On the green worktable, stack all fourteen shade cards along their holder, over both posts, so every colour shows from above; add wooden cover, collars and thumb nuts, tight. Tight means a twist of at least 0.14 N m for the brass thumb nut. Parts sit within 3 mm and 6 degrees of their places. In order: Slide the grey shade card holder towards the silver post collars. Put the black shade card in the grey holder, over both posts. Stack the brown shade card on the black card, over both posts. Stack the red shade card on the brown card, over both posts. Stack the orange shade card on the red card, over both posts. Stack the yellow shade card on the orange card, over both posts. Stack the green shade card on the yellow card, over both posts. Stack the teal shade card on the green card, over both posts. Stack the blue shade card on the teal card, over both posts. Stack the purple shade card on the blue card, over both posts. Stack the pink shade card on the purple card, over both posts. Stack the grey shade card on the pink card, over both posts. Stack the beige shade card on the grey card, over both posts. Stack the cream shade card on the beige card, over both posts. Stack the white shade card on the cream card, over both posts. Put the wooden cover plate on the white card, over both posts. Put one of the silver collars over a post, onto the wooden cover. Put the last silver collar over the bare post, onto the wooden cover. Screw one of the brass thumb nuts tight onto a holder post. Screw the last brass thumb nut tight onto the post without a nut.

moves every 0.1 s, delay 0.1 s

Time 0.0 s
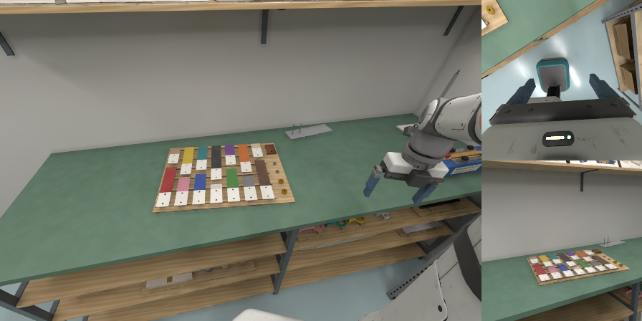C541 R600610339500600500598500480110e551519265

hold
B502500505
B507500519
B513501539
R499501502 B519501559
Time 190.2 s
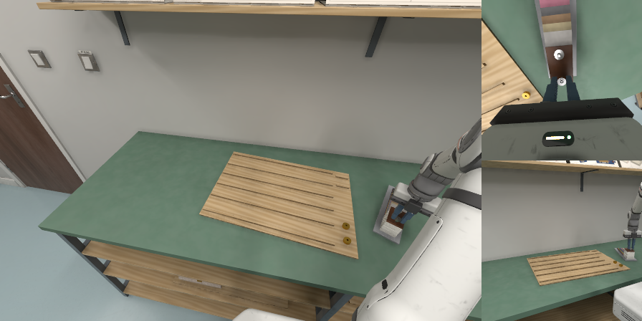C541 R634655352500600500578500437017e584538298

R500505500
R500505500
R500503500
hold
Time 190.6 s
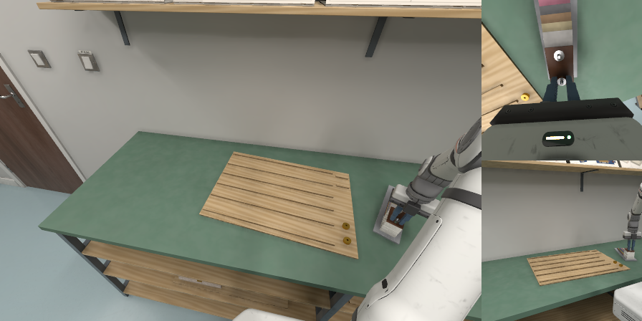C541 R634658352500600500578500437017e585539299

hold
R500500500500500500515
R500500500500500500513
hold
hold
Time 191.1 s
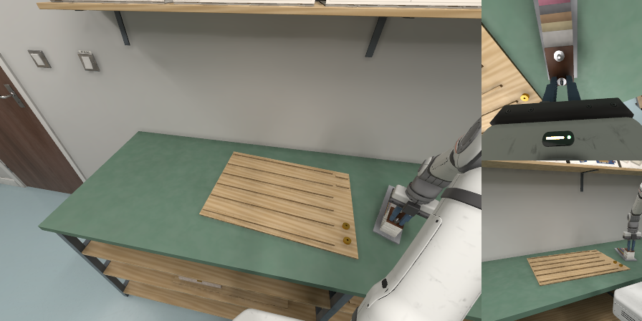C541 R634658352500600500578500437023e585539299

hold
hold
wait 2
R500493499
R498487500500498500511
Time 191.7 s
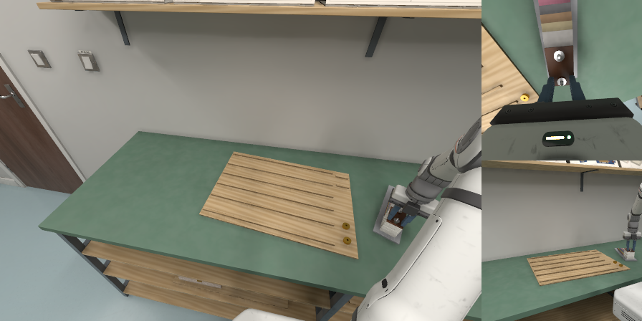C541 R634658352500600500578500437030e585539299

R488481501500493500500
R476482503500489500500
R462493504500485500500
R453507505500483500500
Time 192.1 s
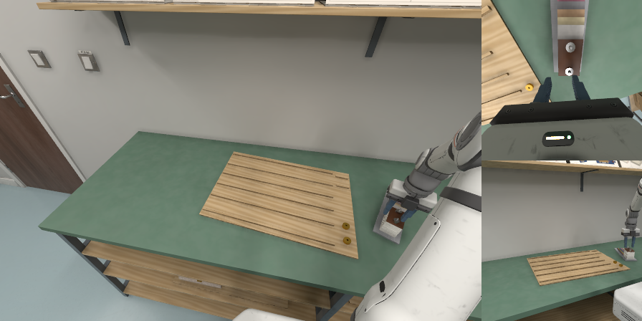C541 R627651353500600500584500446041e580535296

R450518506500482500500
R452522505500483500500
R458524504500485501500
R466524504500488501500
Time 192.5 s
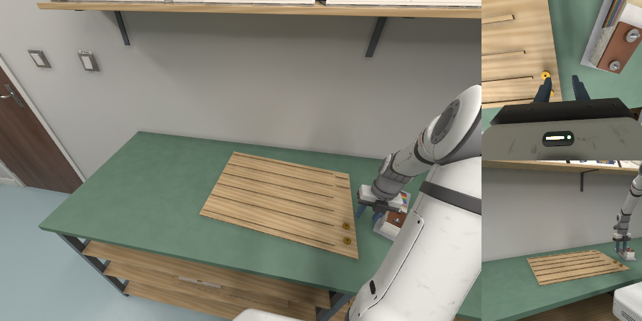C541 R607658355501600500595499470041e572533298

R476519503500492500500
R485512502500496500500
R493506500
hold
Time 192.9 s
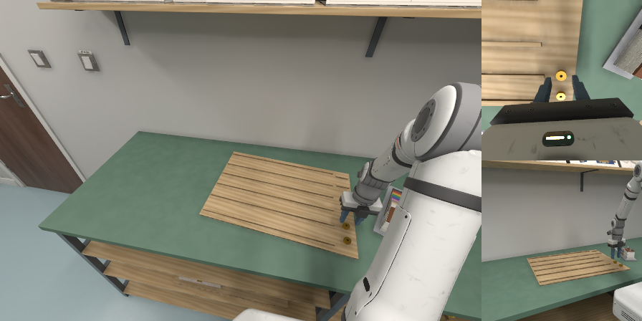C541 R597666356500600500598500480041e569535303

hold
hold
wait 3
R500503500
R500508500
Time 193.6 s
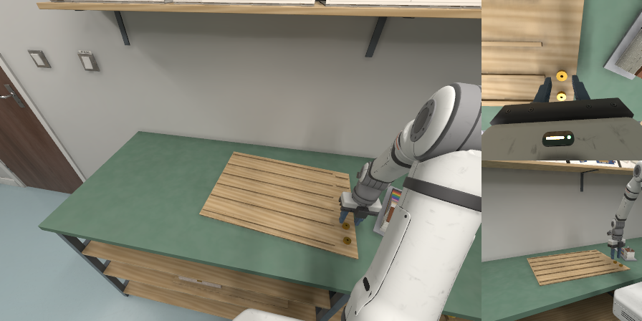C541 R597666356500600500598500480041e569535303

R500513500
R500515500501499500492
R500514499
R501510499500500500500
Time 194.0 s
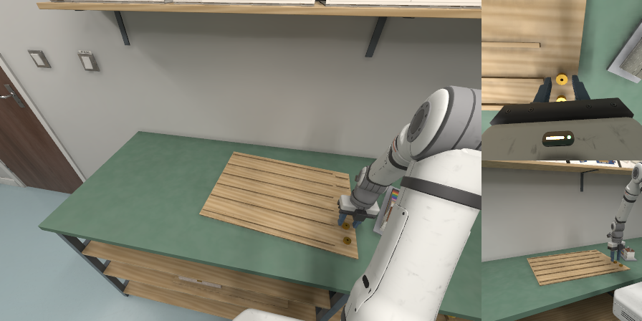C541 R597671356500600500598500480041e571537306

R500505500
hold
hold
R500499500500500500479
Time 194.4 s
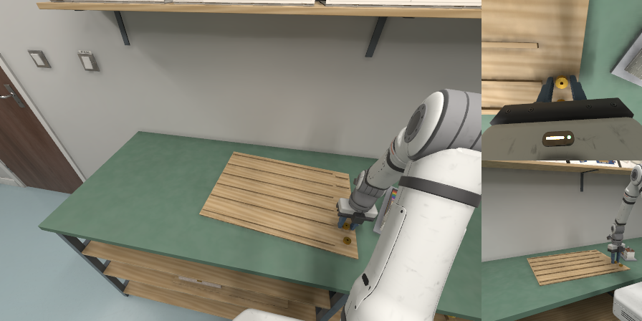C541 R597674356500600500598500480033e571539307

hold
hold
hold
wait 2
R500493499
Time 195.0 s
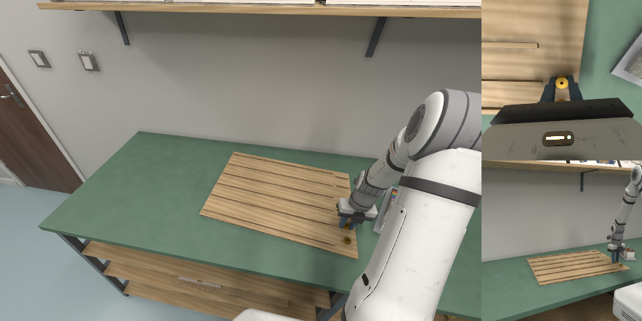C541 R597674356500600500598500480024e571538307

R500484499
R500470499500499500500
R503458500500497500500
R514454502500493500500
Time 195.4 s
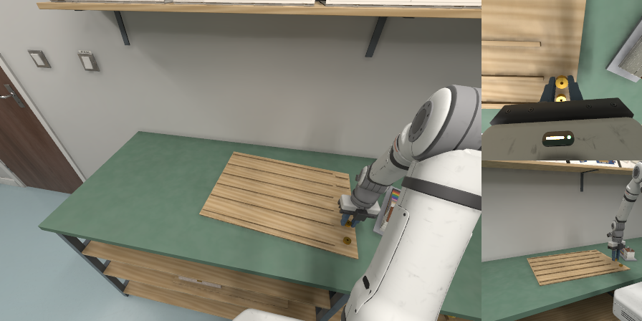C541 R597667356500600500598500481024e569535303

R527458503500489500500
R542474505500488500500
R552490507500488500500
R558499508500488500500
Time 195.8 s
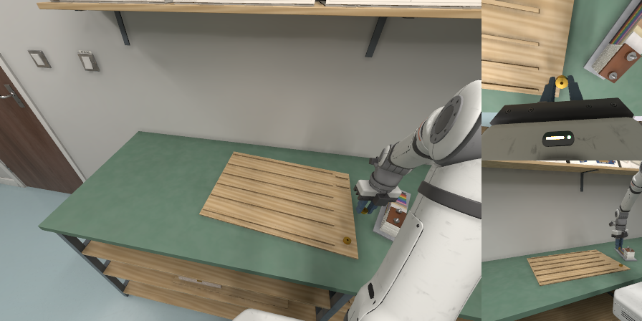C541 R608650357500600500600500494024e570531296

R558501508500489499500
R552502506500491499500
R544504505500492499500
R533504504500495499500
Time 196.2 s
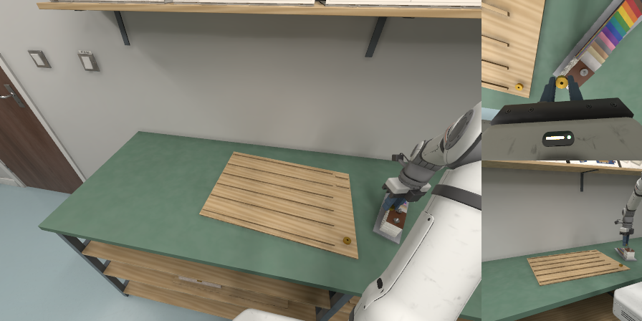C541 R632650360499600500599501510024e582539301

R521503503500497499500
R510501502
hold
R500500500
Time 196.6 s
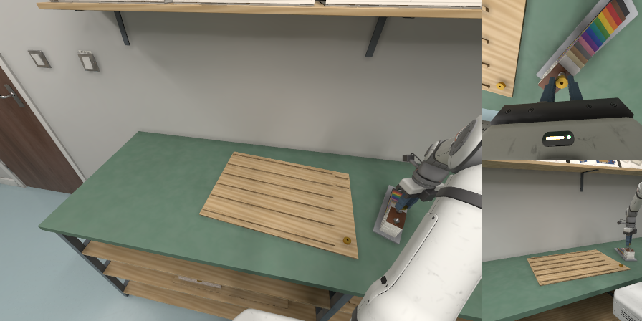C541 R642652361500600500599500516024e588543303

hold
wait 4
R500501500
R500503500
R500505500
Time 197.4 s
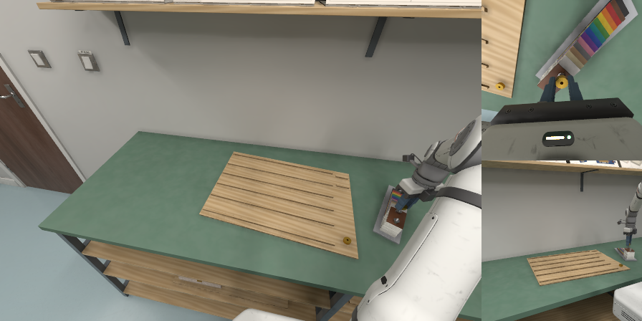C541 R642652361500600500599500516024e588543303

R500505500
R500505499
R500504499
R500502500
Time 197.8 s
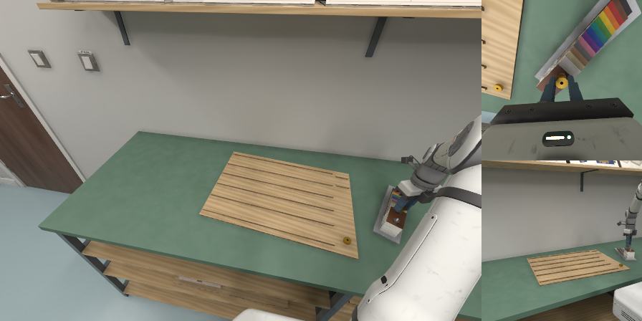C541 R642655361500600500599500516024e589544304

hold
hold
R500500500501513500500
R500500500500527500500
R500500500500541500500
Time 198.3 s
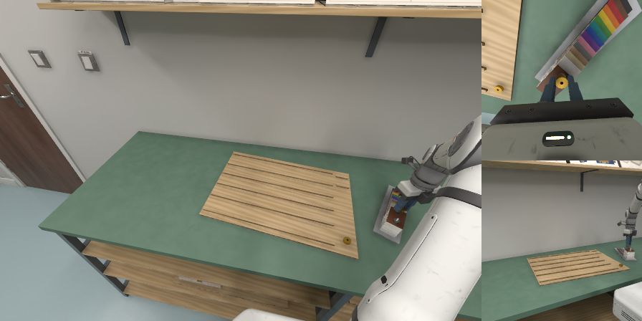C541 R642655361500600500600500509024e589544304

R500500500500551500500
R500500500500555501500
R500500500500556501500
R500500500500556500500
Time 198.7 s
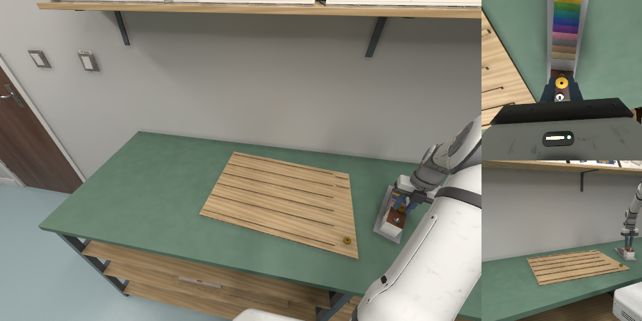C541 R642655361500600500582500443024e589544304

R500500500500556500500
R500500500501556501500
R500500500501556500500
R500500500500556500500
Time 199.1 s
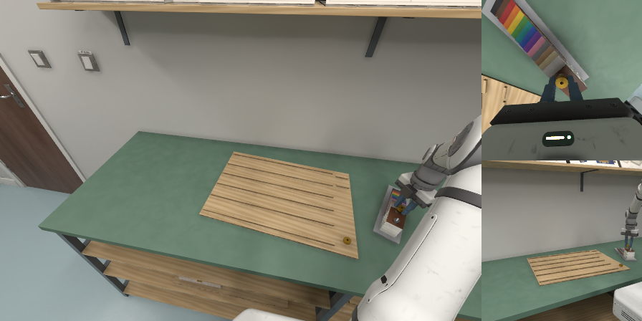C541 R642655361500600500513500401024e589544304

R500500500500557501500
R500500500500557501500
R500500500500556500500
R500500500500556500500
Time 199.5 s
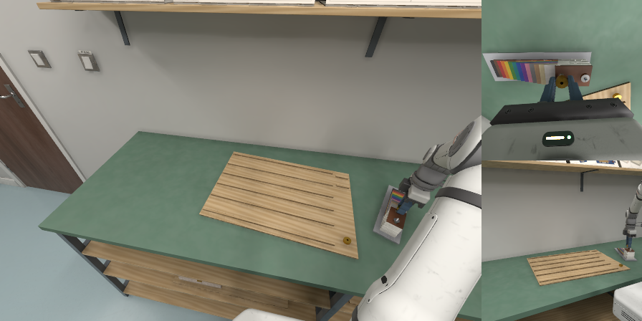C541 R642655361500600500435500424024e589544304

R500500500500556500500
R500500500500556500500
R500500500500555501500
R500500500500546501500
